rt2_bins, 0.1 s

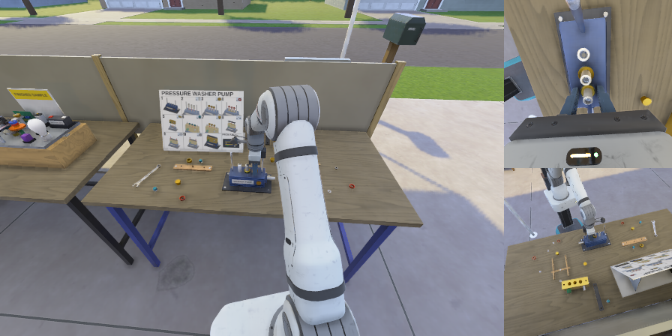R 654 1 91, 0 0 -100, 97 -25 0, 35. Base. Camera 6 135 703, 73 -13 -67, -18 -98 0

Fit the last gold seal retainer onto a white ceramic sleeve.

0 128 128 136 128 128 128 160 128 128 128
